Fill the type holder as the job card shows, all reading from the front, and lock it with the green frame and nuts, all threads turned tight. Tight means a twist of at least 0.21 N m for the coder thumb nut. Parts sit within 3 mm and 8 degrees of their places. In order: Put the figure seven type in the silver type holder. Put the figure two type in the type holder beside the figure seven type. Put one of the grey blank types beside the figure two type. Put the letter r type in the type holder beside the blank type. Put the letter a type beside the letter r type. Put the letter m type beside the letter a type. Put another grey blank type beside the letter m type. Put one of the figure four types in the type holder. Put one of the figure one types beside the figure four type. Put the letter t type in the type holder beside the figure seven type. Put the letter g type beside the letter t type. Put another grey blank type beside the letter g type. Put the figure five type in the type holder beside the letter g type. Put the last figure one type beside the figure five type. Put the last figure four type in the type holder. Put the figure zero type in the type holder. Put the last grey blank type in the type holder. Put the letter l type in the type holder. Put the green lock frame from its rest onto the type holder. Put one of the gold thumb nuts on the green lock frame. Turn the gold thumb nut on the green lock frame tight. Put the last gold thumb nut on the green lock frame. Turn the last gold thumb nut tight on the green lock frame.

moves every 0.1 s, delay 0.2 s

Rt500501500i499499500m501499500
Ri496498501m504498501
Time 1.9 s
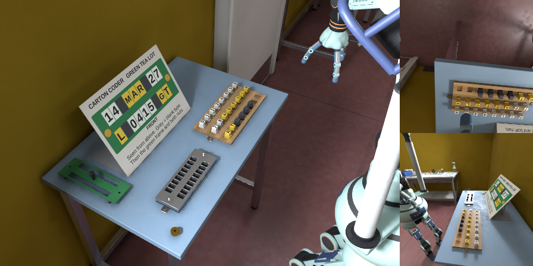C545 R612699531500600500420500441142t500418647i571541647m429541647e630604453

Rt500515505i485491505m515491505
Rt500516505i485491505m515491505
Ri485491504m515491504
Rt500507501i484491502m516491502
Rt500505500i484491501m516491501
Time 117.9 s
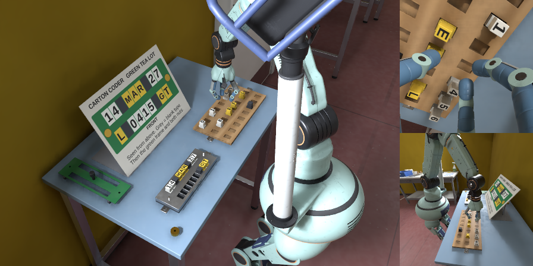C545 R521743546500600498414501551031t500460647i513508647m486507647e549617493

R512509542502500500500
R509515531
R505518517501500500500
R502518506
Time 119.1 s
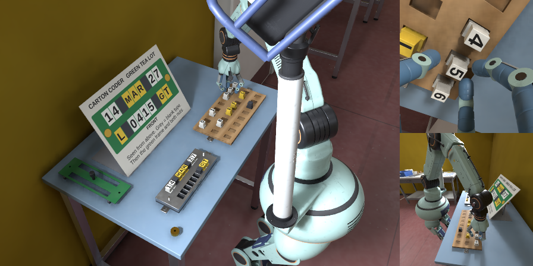C545 R527753569500600500414500551031t500460647i513508647m486507647e549630511

Rt500513500i493496499
Ri496498499
Rt500505500m502499499
Rt500506499i496498498m503498498
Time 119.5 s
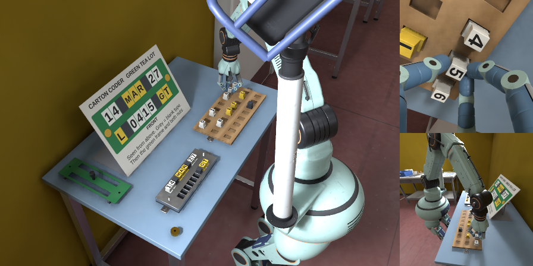C545 R527753569500600500414500551014t500472647i508504646m493504646e549630511

Rt500508499i494496498m505496497
Rt500510498i493495497m506495496
Rt500510497i492493496m507493495
Rt500510496i491492494m509492494
Rt500510494i492491493m510491493
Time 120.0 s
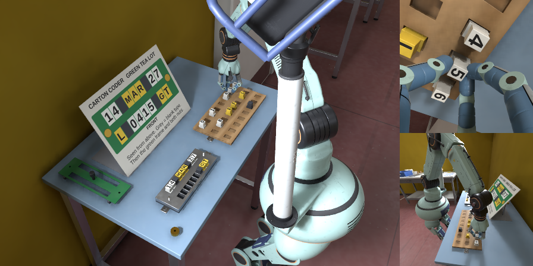C545 R527753569500600500414500551012t500475648i506505647m493505646e549630511

hold
hold
R500492500
R500482500
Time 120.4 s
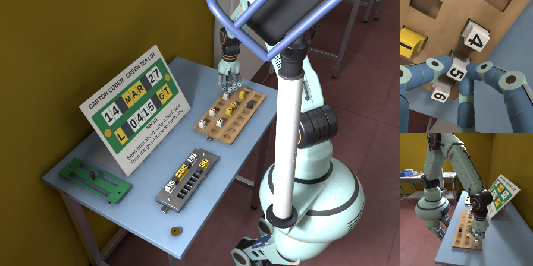C545 R527753569500600500414500551011t500474647i506503646m494503646e549630511

R499474496
R497472489
R492479475
R487489461
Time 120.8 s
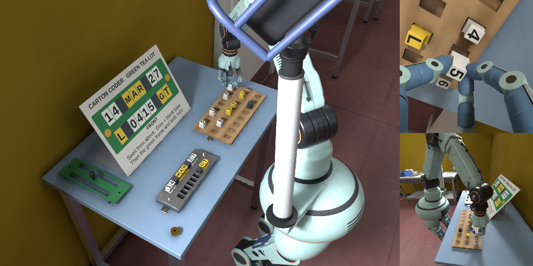C545 R527744567500600500414500551011t500474646i506503646m494503646e550626507

R485496453
R484498450
R484499449
R484500449
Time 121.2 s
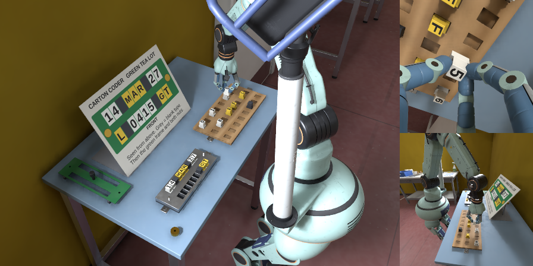C545 R522740550500600500414500551011t500474646i506503646m494503646e550618496

R484500449
R484500448
R484500449
R484500449
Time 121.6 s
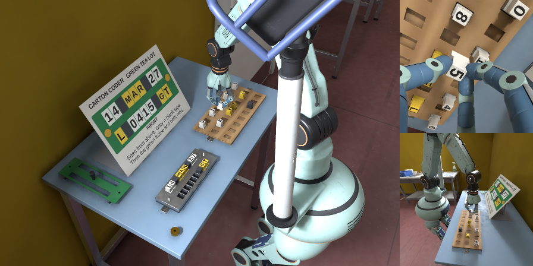C545 R515740527500600500414500551011t500474646i506503646m494503646e549612484

R484500449
R484500448
R484500448
R484500449
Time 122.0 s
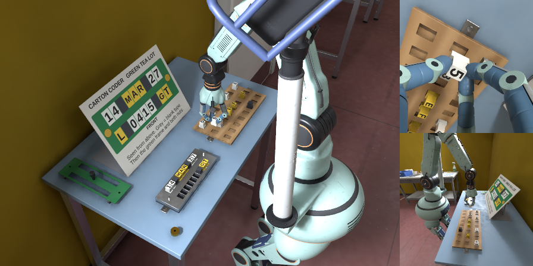C545 R508740504500600501414500551011t500474646i506503646m494503646e549608474

R483500450
R483500449
R484500448
R484500448
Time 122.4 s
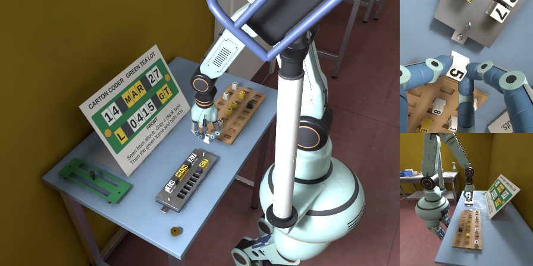C545 R501740482500600501414500551011t500474646i506503646m494503646e548607466

R485501452
R486503457
R490507470
R494510483
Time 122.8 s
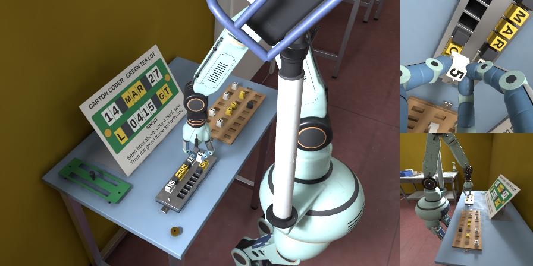C545 R495740460500600501414500551011t500474646i506503646m494503646e545607460

R497513493
R498514498
R500512500
R500508500
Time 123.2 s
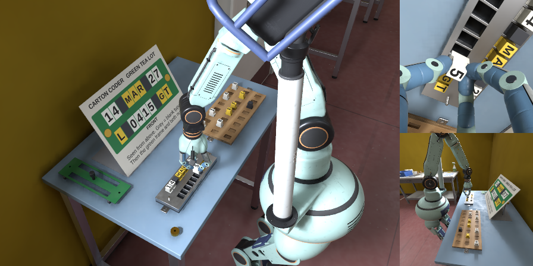C545 R493745453500600500414500551011t500474646i506503646m494503646e539609457

R500504500
hold
hold
hold
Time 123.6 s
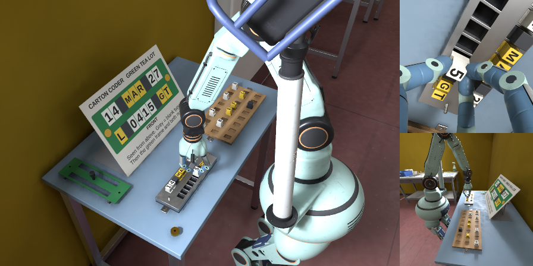C545 R493748453500600500414500551011t500474646i506503646m494503646e536611458

R500501500501500501500
R499502500501501501500
R500504499
R500505500
R500505500
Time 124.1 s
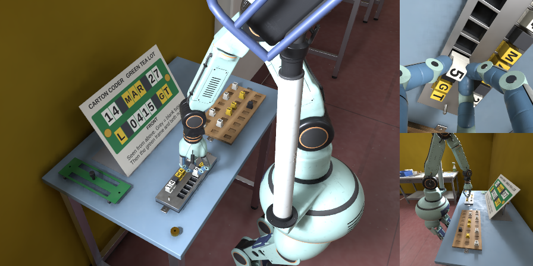C545 R492749453499600500415499552011t500474646i506503646m494503646e535611457

R500506500
R500506500
R500505500
R500504500
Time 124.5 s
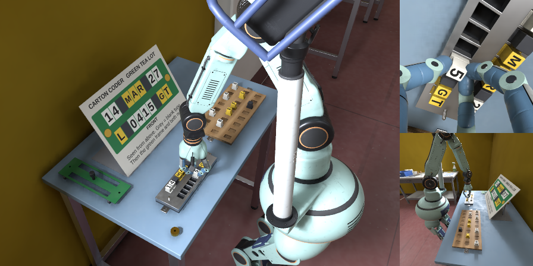C545 R492751453499600500415499552011t500474646i506503646m494503646e533612457

hold
hold
Rt500499500i502501500m498501500
Rt500487500i506504500m494504500
Rt500488499i506504500
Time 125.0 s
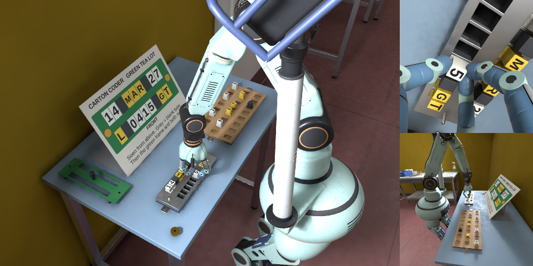C545 R492753453499600500415499552011t500474646i506503646m494503646e532613458

Rt500488499i506503500m494503500
Rt500493500i504502501m495503501
Rt500498501i502501501m498501501
hold
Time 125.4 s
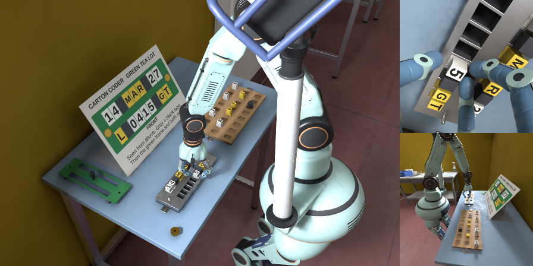C545 R492753453499600500415499552027t500462646i512507646m489507646e532613458

Rt500502500
Rt500501500
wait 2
R500493500
R500486501
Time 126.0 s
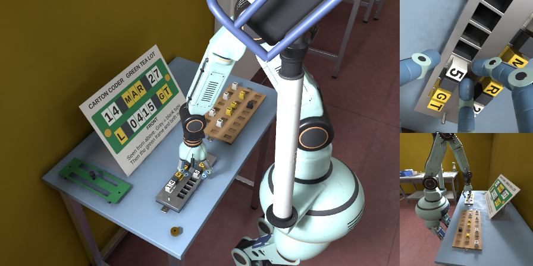C545 R492753453499600500415499552032t500460646i514508647m487508647e532613458

R501480505
R502478512
R505484527
R508492542
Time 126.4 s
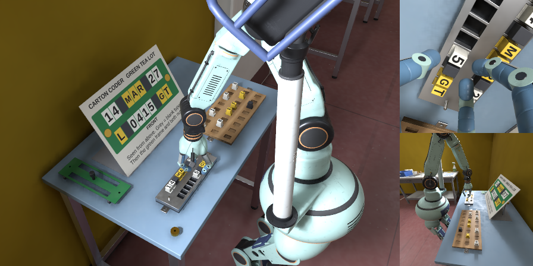C545 R493746455499600500415499552032t500460646i514508647m487508647e537610458

R510498550
R510500554
R510500556
R511500556501499499500
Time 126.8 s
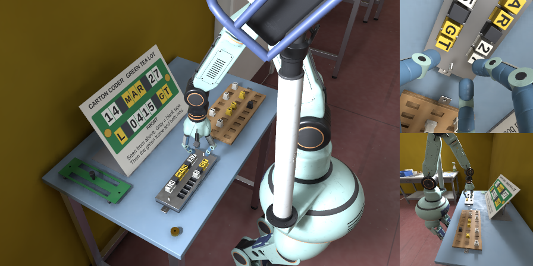C545 R496743473499600500415499552032t500460646i514508647m487508646e543608463

R511501555
R510501556
R511500555
R511501555
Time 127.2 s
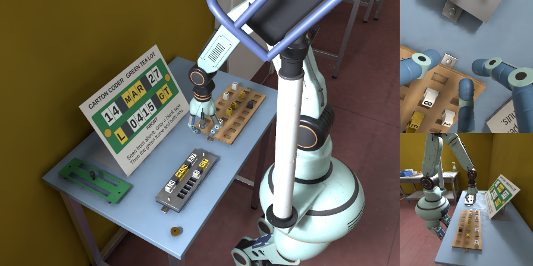C545 R500742495499600499414500551032t500460646i514508647m487508646e544609472

R511502555
R510504555500500499500
R508509544
R506514533
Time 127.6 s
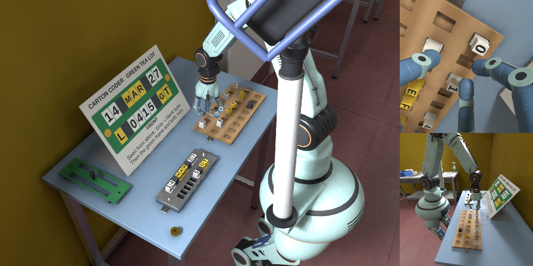C545 R505743522500600499414500551032t500460646i514508647m487508646e544613482

R503518519
R501518507
R501515501
R500511500
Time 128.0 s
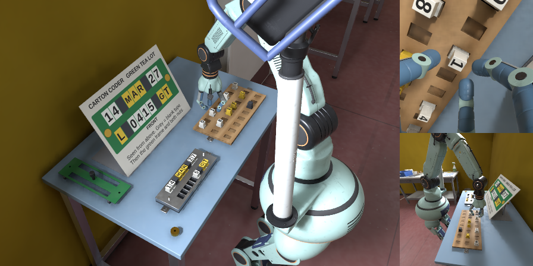C545 R507749534500600499414501551032t500460646i514508647m487508646e542619492

R500506499
hold
hold
Rt500510500i492496499m507496499
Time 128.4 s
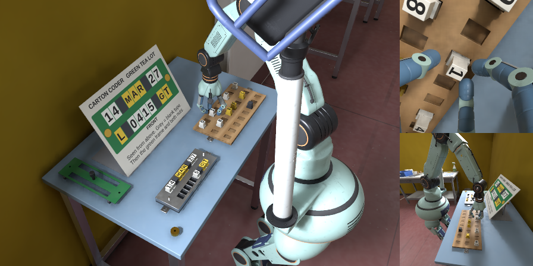C545 R507753534500600499414501551032t500460646i514508647m487508646e540621494

Rt500513500
Rt500513500m507496499
Ri496498499
Rt500505500i497498499m503498499
Rt500506499i496497498m505497498
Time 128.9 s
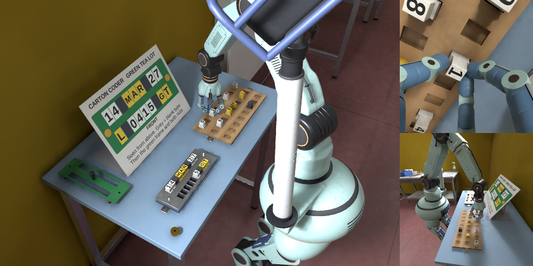C545 R507753534500600499414501551015t500472647i507504646m492504646e540621494

Rt500508498i494496497m506496497
Rt500510497i493495496m508495496
Rt500511497i492494495m508494495
Rt500511496i491493494m509493494
Rt500512495i490492493m510492493
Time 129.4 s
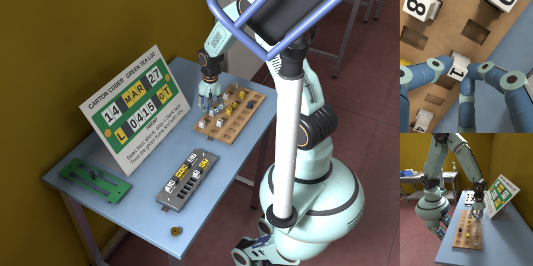C545 R507753534500600499414501551012t500475647i507504646m494504646e540621494

hold
R500498500
R500491500
R500483500
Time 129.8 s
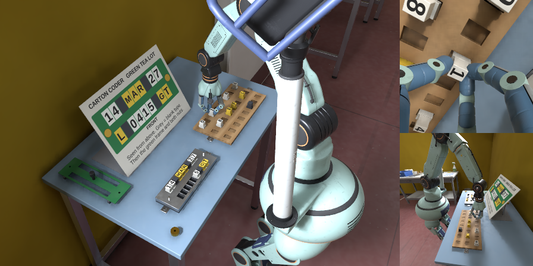C545 R507753534500600499414501551011t500475647i506504646m494504646e540621494

R499475496
R497472488
R494480473
R491489460
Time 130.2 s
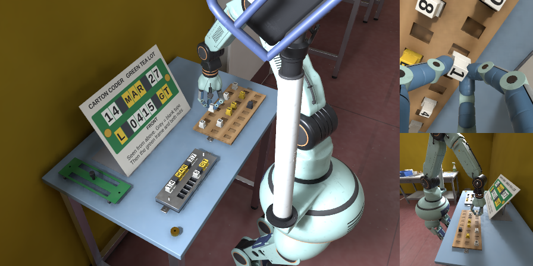C545 R507744533500600500414500551011t500475647i506504646m494504646e543618490

R490496451
R489499447
R488500446
R488500447
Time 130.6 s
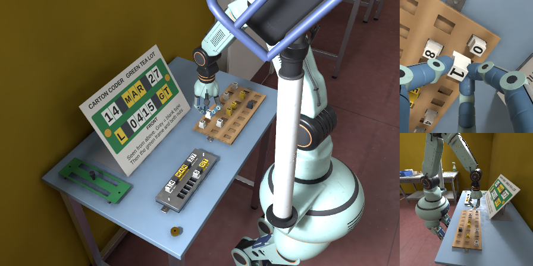C545 R503740514500600500414500551011t500475647i506504646m494504646e545612480

R489500446
R489500445
R489500446
R488500446
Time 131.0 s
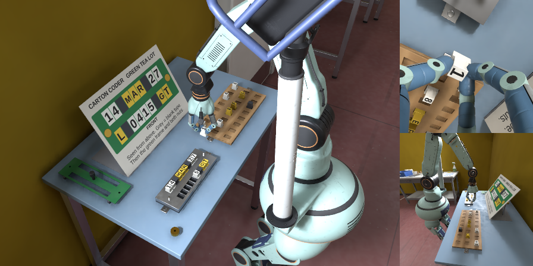C545 R499740490501600500414500551011t500475647i506504646m494504646e545608470

R488500446
R488500447
R489501450
R490503453
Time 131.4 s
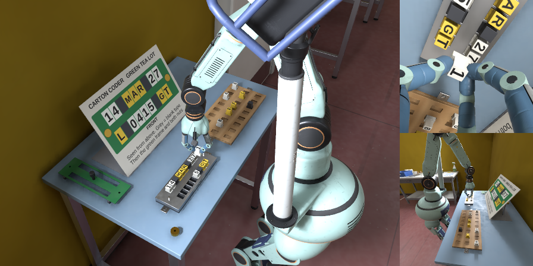C545 R494740467501600501414500551011t500475647i506504646m494504646e544607462

R493507468
R496511482
R498514493
R499514498
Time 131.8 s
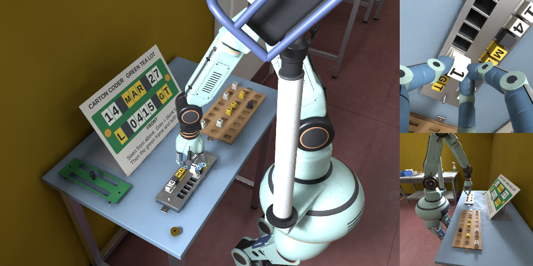C545 R490742450501600500414500551011t500475647i506504646m494504646e540608456

R500511500
R500508500
hold
hold
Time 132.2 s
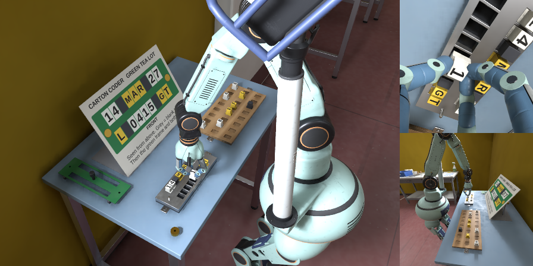C545 R490747449501600499414501551011t500475647i506504646m494504646e535611456

hold
hold
R500501500500501500500
R500502500
R500504500500501499500
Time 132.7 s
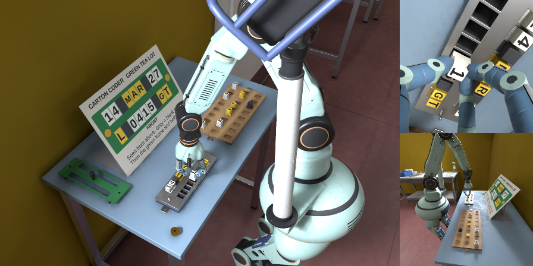C545 R490748449500600499414501551011t500475647i506504646m494504646e534611456

R500505500
R500505500
R500506500
R500506500
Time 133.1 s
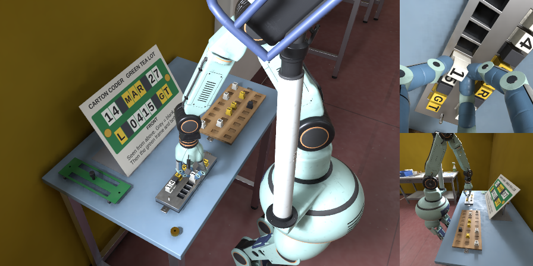C545 R490750449501600499415501553011t500475647i506504646m494504646e532612456

R500505500
R500504501
hold
hold
